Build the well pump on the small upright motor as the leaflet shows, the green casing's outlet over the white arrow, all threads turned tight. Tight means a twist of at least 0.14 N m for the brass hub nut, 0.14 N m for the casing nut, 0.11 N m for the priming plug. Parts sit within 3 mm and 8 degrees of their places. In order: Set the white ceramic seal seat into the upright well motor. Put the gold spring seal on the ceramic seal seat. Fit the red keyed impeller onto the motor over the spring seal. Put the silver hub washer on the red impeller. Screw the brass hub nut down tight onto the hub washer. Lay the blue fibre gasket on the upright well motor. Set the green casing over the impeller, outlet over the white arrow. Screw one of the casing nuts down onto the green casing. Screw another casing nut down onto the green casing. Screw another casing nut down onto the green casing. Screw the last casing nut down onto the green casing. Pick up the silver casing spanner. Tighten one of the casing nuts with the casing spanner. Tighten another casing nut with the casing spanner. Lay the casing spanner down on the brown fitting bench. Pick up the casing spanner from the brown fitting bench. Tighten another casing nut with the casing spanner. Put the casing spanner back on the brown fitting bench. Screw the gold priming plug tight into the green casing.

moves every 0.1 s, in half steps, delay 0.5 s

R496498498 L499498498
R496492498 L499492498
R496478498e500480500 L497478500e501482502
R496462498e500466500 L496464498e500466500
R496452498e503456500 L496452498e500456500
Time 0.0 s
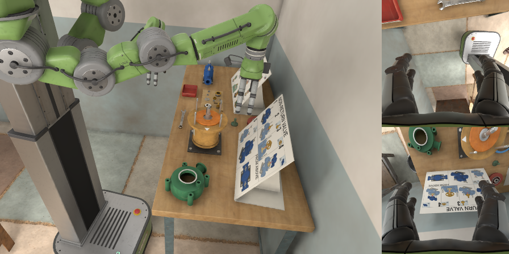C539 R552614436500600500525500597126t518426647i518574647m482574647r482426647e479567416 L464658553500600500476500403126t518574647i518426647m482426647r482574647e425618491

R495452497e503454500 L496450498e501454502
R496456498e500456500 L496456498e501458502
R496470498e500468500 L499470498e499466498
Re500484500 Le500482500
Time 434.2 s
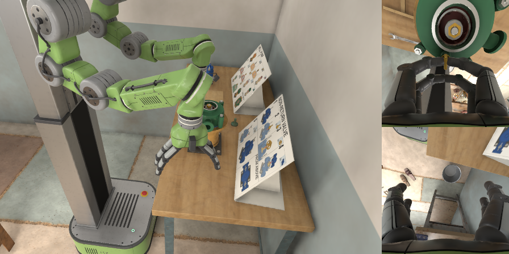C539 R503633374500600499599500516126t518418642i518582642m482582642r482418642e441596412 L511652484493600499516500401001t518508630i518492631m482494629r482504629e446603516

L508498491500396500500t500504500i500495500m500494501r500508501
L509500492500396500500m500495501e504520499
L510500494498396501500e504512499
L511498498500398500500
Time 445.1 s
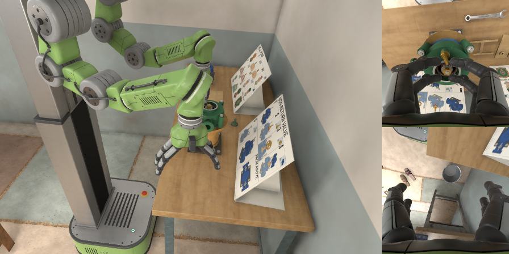C539 R503633374500600499599500516126t518418642i518582642m482582642r482418642e441596412 L520649485507600499501501600014t518515630i518485631m482486630r482515630e450614514

L496500490500582500500t500501500i500501500m500502500r500498500
L495500488499600498500t500494496i500511494m500509494r500491494
L492498488499602498500t500487492i500521486m500518486r500482486
L489498491499604498500t500482488i500527479m500523480r500477480
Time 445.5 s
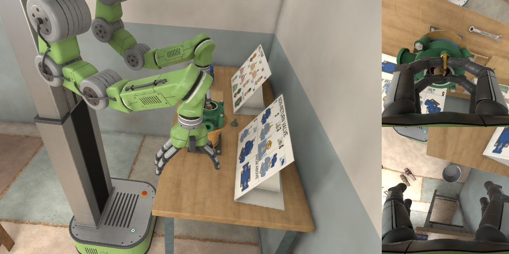C539 R503633374500600499599500516126t518418642i518582642m482582642r482418642e441596412 L520652485506600501485500599003t518510630i518490631m482491630r482509630e449615514

L488498492500604500500
L486498496500604500500t501483488i500526480m500524481r500476481
L485498498499602498500
L484498500499602498500i500527479
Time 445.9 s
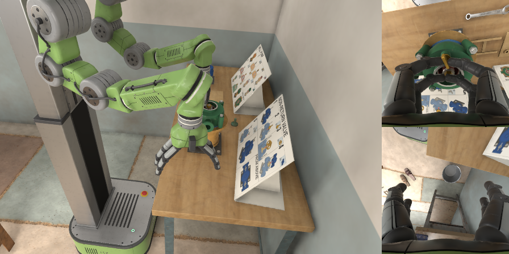C539 R503633374500600499599500516126t518418642i518582642m482582642r482418642e441596412 L520653483506600497544500590003t518509630i518490631m482494630r482506630e448613515

L484498503500604500500
L484498506500604500500
L485500508500604500500
L486500512499602498500
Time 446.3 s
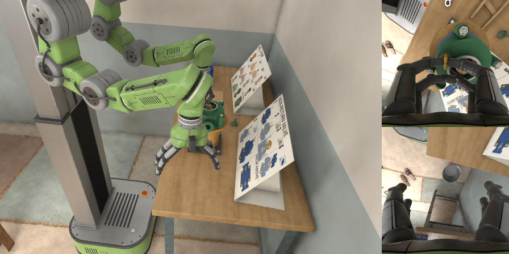C539 R503633374500600499599500516126t518418642i518582642m482582642r482418642e441596412 L517653481502600493595501532001t518508630i518491631m482495628r482505628e447609515

L489500515499604498500e498490501
L492500515500604500500e503498500
L495500515500596500500e502500499
L496500511500560500500e500498500
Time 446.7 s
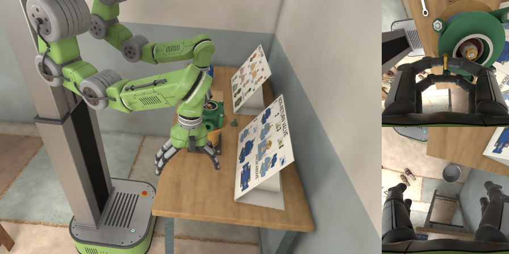C539 R503633374500600499599500516126t518418642i518582642m482582642r482418642e441596412 L514653481496600494590501456001t519508630i518491631m482495628r482505629e447604516

L500502506500522500500t498482485i500528475e500500500
L500504503500506500500
hold
Lt500485488i501524482m500518487r500481487
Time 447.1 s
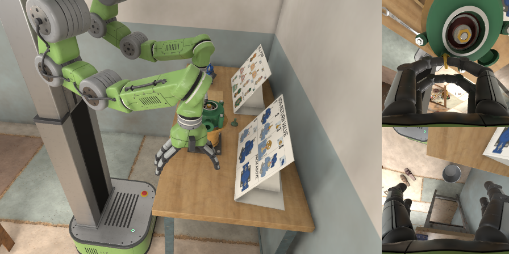C539 R503633374500600499599500516126t518418642i518582642m482582642r482418642e441596412 L511652483493600498534500406002t520509631i518490632m482495629r482505629e446603516

Lt500494496i500510495m500507496r500493496
Lt501500500i500500501m500500501r500500501
Lt500501500i500499500m500499500r500501500
Lt500502500i500498500m500499499r500501499
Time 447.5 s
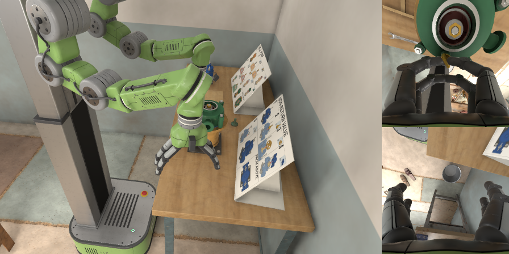C539 R503633374500600499599500516126t518418642i518582642m482582642r482418642e441596412 L511652484493600499517500402005t518510632i518489633m482495629r482505629e446603516

Lt500503500i500497500m500498499r500502499
Lt500506500i500494500m500494500r500505500
Lt500509500i500489499m500488501r500511501
Lt500507499i500491498r500511501
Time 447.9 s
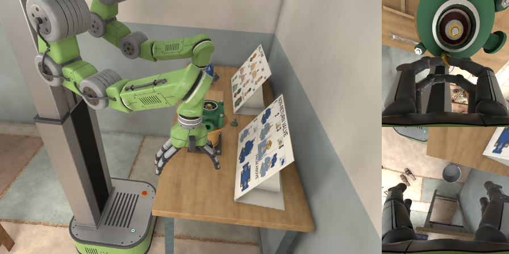C539 R503633374500600499599500516126t518418642i518582642m482582642r482418642e441596412 L511652484493600499517500401005t519510632i518489633m482494630r482507630e446603516

Lt500503499i500496498m500492501
Lt500500499i500500499
hold
hold
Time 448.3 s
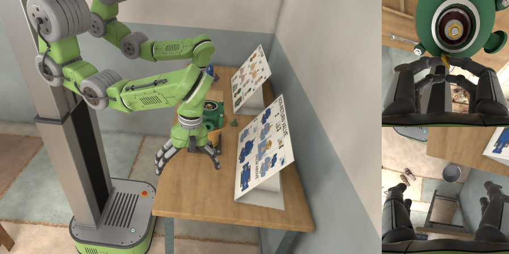C539 R503633374500600499599500516126t518418642i518582642m482582642r482418642e441596412 L511653484493600499516500401014t519516632i518485633m482490629r482510629e446603516

hold
hold
hold
hold
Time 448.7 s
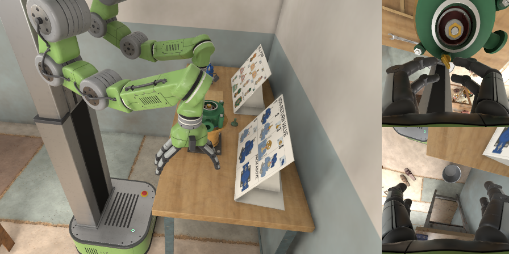C539 R503633374500600499599500516126t518418642i518582642m482582642r482418642e441596412 L511653484493600499516500401024t519520631i518479631m482480630r482520630e446603516

L500500503
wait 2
L497498503
hold
L498488501t500505499i500496499m500495500r500505500
L498468501t500508500i500493499m500492500r500508500
L507448496500494500500i500493500e519484491
L526436488500484500500e538482483
L541434501500474497500
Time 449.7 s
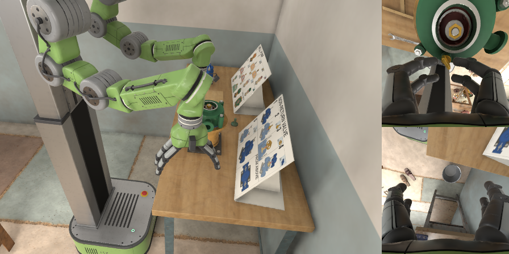C539 R503633374500600499599500516126t518418642i518582642m482582642r482418642e441596412 L511653484493600499516500401024t519520631i518479631m482480630r482520630e446603516

L546440537502464496500
L542458572502458496500
L535478594502454496500
L523492599503454495500
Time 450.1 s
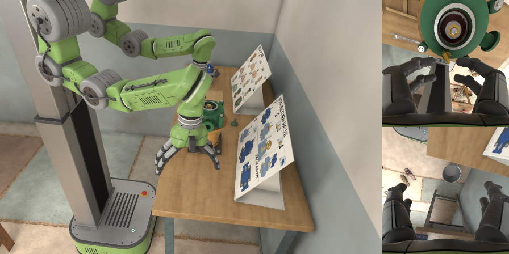C539 R503633374500600499599500516126t518418642i518582642m482582642r482418642e441596412 L513645484493600499520500402038t519527631i518473630m482473630r482527630e450600514

L512498590505462496500
L508498576503472497500
L511500555503482497500
L508500533503490497500
